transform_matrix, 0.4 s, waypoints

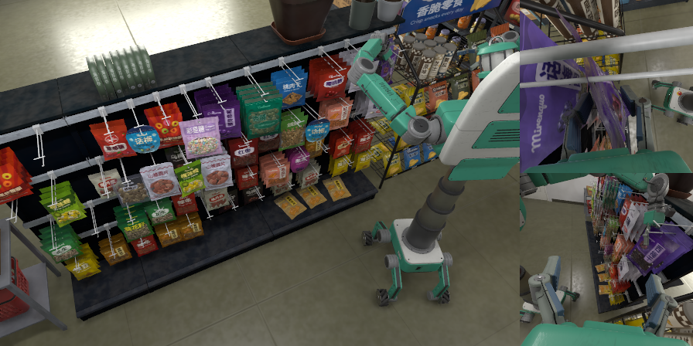R 479 -84 1343, -8 90 -43, 100 9 0, 116. L 674 218 1220, 29 -50 -82, -86 -50 0, 46. Base. Camera -1113 985 2389, 65 -1 -76, -3 -100 -2
right matrix: -0.037 0.996 -0.078 0.479 0.425 0.086 0.901 -0.084 0.905 0.001 -0.426 1.343; gripper: 0.116
left matrix: 0.411 -0.864 0.291 0.674 -0.707 -0.503 -0.497 0.218 0.576 -0.001 -0.818 1.220; gripper: 0.046
base: 0.000 0.000 0.000

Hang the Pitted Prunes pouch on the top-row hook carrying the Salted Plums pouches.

right matrix: -0.038 0.996 -0.078 0.479 0.424 0.086 0.902 -0.083 0.905 0.001 -0.425 1.343
left matrix: 0.411 -0.864 0.292 0.642 -0.706 -0.504 -0.497 0.272 0.576 -0.002 -0.817 1.311
